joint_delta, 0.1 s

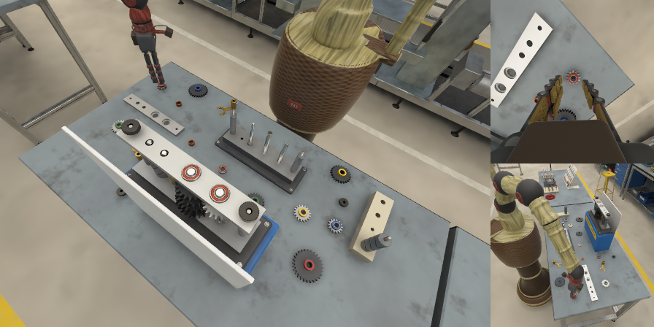R joints 56 40 33 72 0 35 -11, 391 -535 72, 0 0 -100, -71 -71 0, 44. Torso joints 416. Base. Camera 839 164 675, -46 -24 -86, -58 81 8

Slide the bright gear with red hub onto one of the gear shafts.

R501519502489500491499500 B500500500
